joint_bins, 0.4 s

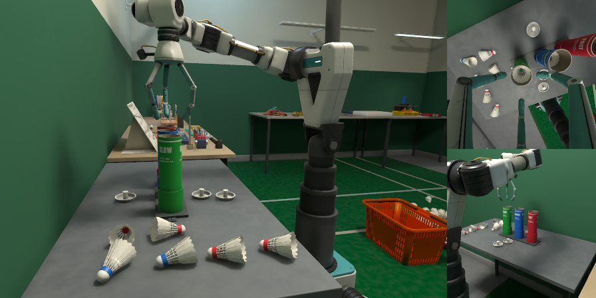R joints 109 8 -99 63 -74 91 19, 599 80 303, 0 0 -100, -83 -56 0, 77, tips 0 -45 199, 39 22 199, -39 22 199. Torso joints 318. Base. Camera 700 934 374, -29 -94 -20, -96 30 2

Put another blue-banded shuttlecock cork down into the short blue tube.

128 122 127 122 128 129 128 113 128 128 128 128 128 128 128 128 128 128 145 164 149
